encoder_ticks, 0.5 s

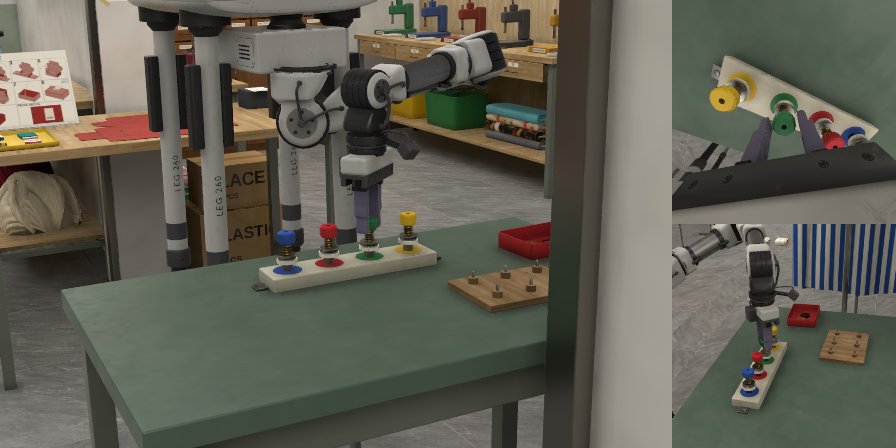R joints -55 109 82 127 71 85 -107, 603 -74 82, 1 0 -100, 57 -82 0, 36. Torso joints 575. Base. Camera 1895 -846 500, -84 46 -27, 49 87 -3
1419,3283,2978,3496,2852,3016,828,36,575,0,0,2048

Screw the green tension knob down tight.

1415,3325,2997,3495,2830,2978,307,36,574,0,0,2048
